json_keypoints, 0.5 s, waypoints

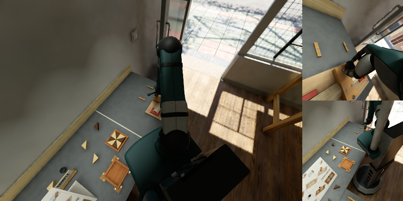R 493 -216 108, -1 0 -100, 89 -47 -1, 15, tips 15 26 124, 15 68 125, 6 44 63. Base. Head -31 58. Camera -1 137 958, 46 -28 -84, -52 -86 0
{"arm": {"points": [494.8, -215.6, 228.3, 477.8, -207.6, 108.4, 509.1, -224.0, 108.1], "thumb": [15.0, 26.0, 124.1], "index": [15.2, 68.1, 125.1], "middle": [6.4, 44.5, 62.6]}, "base": [0.0, 0.0, 0.000], "head": [-0.543, 1.006]}

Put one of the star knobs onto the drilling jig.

{"arm": {"points": [492.4, -216.3, 224.9, 483.0, -212.2, 104.9, 500.8, -221.5, 104.9], "thumb": [16.4, 43.7, 119.1], "index": [17.7, 50.3, 120.2]}, "base": [0.1, 0.0, 0.000]}
